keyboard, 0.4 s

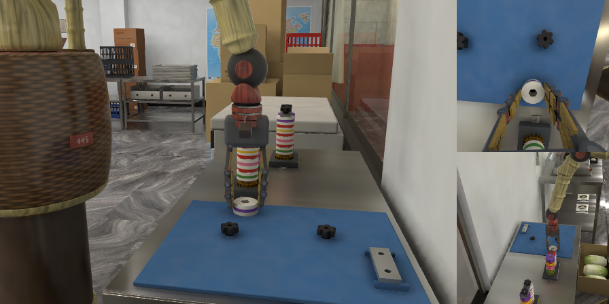R 38 319 850, 0 100 0, -100 0 4, 52. Base. Camera 361, 0 25 97, 100 0 0

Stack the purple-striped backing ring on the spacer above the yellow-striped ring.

> r40 w7 x9
